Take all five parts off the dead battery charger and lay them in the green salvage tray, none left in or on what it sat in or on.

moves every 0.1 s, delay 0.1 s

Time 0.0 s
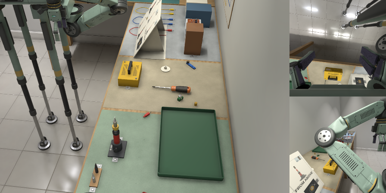C541 R394690588500600500498500600120e466667627

hold
R500497500
R500490500e500491500
R500482500e500482500
R500476500e500476500
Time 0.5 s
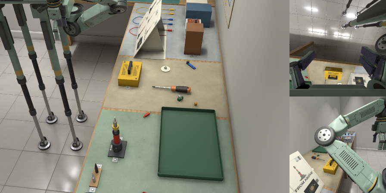C541 R394686588500600500498500600120e466664627

R500475500e499476500
R500476500e499477500
R500482500e501480500
R500490500e502486500
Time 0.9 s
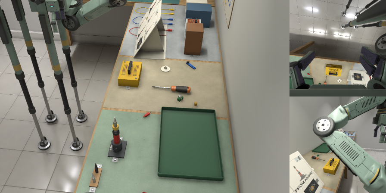C541 R394676588500600500498500600120e466654627

hold
hold
hold
hold
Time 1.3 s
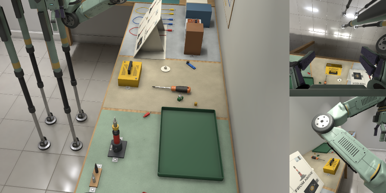C541 R394676588500600500498500600120e467653627

hold
B500499501
B499497502
B497494504
B496491506
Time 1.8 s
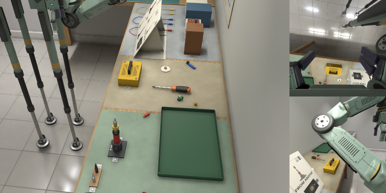C541 R394676587500600500497500600120e466653626

B495488509
B494486511
B492483513
B491480515
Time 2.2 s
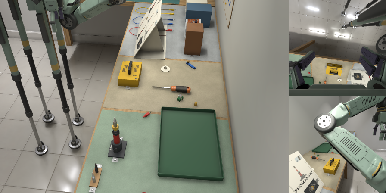C541 R394676584500600500495500600120e465653625

B491477517
B490474519
B488472521
B487470522
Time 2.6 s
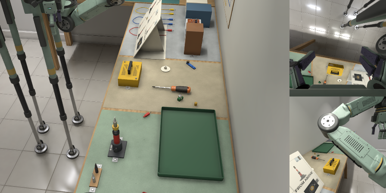C541 R394676575500600500489500599120e462653620

B487468524
B486466525
B485464526
B484462528
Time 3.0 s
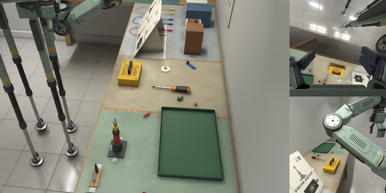C541 R394676566500600500482500598120e460653616

B484461529
B483458531
B483457531
B482455533
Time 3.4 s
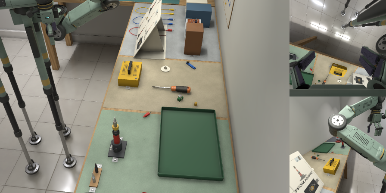C541 R395676553500600500473500596120e456653608

B482454534
B482454534
B482454534
B481453535
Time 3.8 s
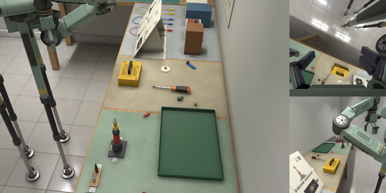C541 R398676539500600500463500593120e453653600

B480452536
B480451536
B481453535
B481453534
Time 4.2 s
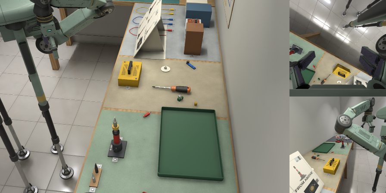C541 R402676526500600500455500589120e451653594

B481453534
B481453535
B482454535
B482455533
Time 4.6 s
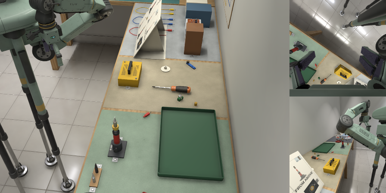C541 R408676512500600500445500583120e449653583

B482456532
B482457532
B483459531
B484461529
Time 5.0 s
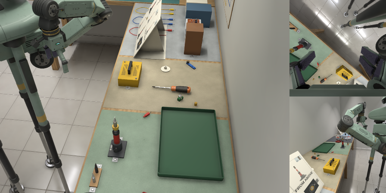C541 R415676500500600500437500578120e449653575

B485463527
B486464526
B486466525
B487468523
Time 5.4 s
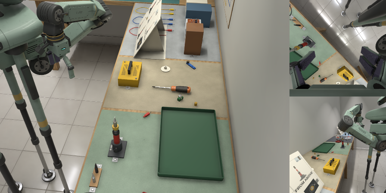C541 R421676491500600500431500573120e449653568

B488471522
B489473520
B490476518
B490478516
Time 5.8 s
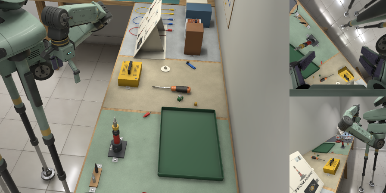C541 R427676485500600500427500569120e450653563

B492481514
B493484512
B494486510
B495489508
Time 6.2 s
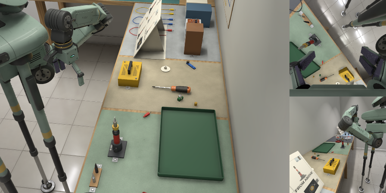C541 R430676481500600500425500566120e450653560

B497492506
B498495504
hold
hold
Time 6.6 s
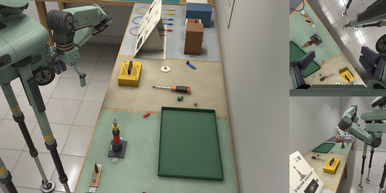C541 R431676479500600500424500565120e451653559

hold
hold
hold
R512506507500494500460
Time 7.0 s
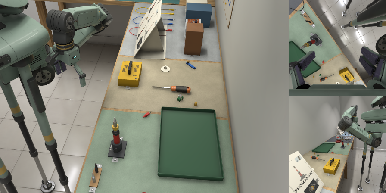C541 R431676480500600500424500565120e451653559

R527512514500487500460
R542518522500480500460
R549521526500477500460
R553523529500473500460
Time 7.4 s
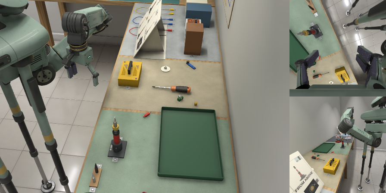C541 R447683488500600500410500543096e449659570

R555523530500471500460
R557524531500470499463
R556523530501471499500
R555523529501472499500
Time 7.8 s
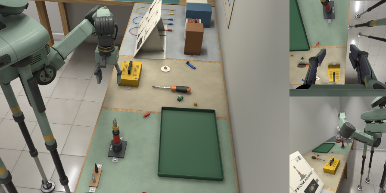C541 R470693501499600500400499502059e444664581

R557524530500472499500
R556523530500472499500
R557523530501471499500e503510503
R556523529501472499500
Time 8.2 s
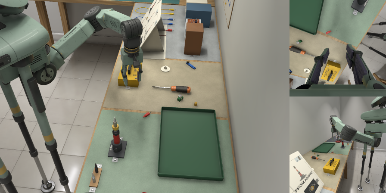C541 R493703514499600500408499461050e444669584

R556524529500472499500
R558524530500471498500
R556523529501472498500
R557524529501470499500
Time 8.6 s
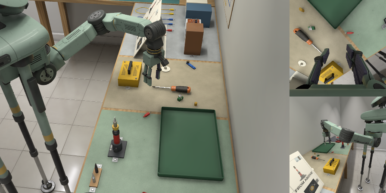C541 R517713527499600500431499428050e448673581

R556525529501470499500
R551524527500474498500
R546522523500478498500
R536518518501483499500
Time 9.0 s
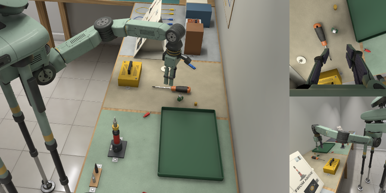C541 R538723540499600499463499407050e456678573

R527513512501487499500
R517508507501491498500
R511505504500494498500
R505502501
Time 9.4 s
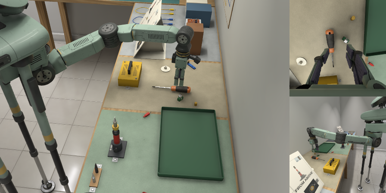C541 R546727544500600500477500403050e460681567

hold
hold
hold
R501500500
hold
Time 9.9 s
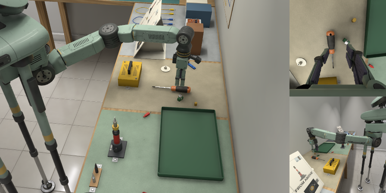C541 R546728544500600500478500403050e460681567

hold
hold
R504511506
R508522513500499500500
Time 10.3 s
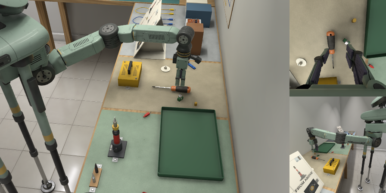C541 R547729545500600500478500403050e460682567

R509529515
R508531514501499500500
R505529509501499500500
R502524504
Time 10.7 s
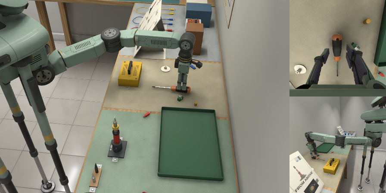C541 R550741550500600500479500402050e462688567

R500518501
R500512500
hold
R500502500
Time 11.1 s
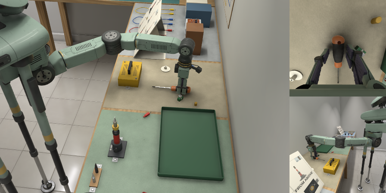C541 R550747550500600500479500402050e462691568

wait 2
R500501500
R500503500
R500505501
R500506501
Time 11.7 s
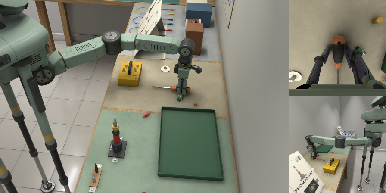C541 R550748550500600500479500402050e462691568

R500506500
R500506500
R500500500
hold
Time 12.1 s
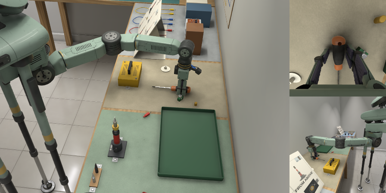C541 R550749551500600500479500402050e462692568

hold
hold
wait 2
R501499500500500500460
R501499500500500500460
